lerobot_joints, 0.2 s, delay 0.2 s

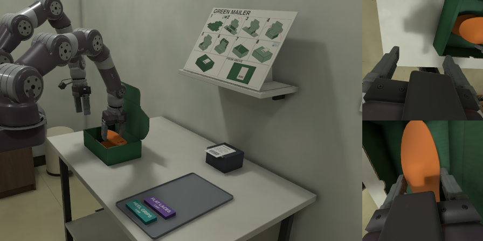R joints -30 59 14 73 18 30 -75, 474 87 79, -1 17 -99, 100 0 -1, 72. L joints 21 40 10 108 23 25 -42, 417 285 145, 1 -17 -99, 0 -99 17, 94. Torso joints 770. Base. Camera -112 -1125 632, 59 74 -33, 79 -61 5
{"right_j1.pos": -29.8, "right_j2.pos": 59.2, "right_j3.pos": 14.4, "right_j4.pos": 72.9, "right_j5.pos": 17.5, "right_j6.pos": 30.0, "right_j7.pos": -75.1, "right_grip.pos": 76, "left_j1.pos": 20.8, "left_j2.pos": 40.5, "left_j3.pos": 10.4, "left_j4.pos": 108.3, "left_j5.pos": 22.7, "left_j6.pos": 25.3, "left_j7.pos": -41.7, "left_grip.pos": 100, "t1.pos": 770.0, "forward.pos": 0.0, "left.pos": 0.0, "turn_left.pos": 0.0}

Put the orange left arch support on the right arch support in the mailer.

{"right_j1.pos": -29.8, "right_j2.pos": 65.4, "right_j3.pos": 15.1, "right_j4.pos": 68.5, "right_j5.pos": 19.0, "right_j6.pos": 27.4, "right_j7.pos": -76.8, "right_grip.pos": 73, "left_j1.pos": 20.8, "left_j2.pos": 40.4, "left_j3.pos": 10.4, "left_j4.pos": 108.3, "left_j5.pos": 22.7, "left_j6.pos": 25.3, "left_j7.pos": -41.7, "left_grip.pos": 100, "t1.pos": 770.1, "forward.pos": 0.0, "left.pos": 0.1, "turn_left.pos": 0.0}
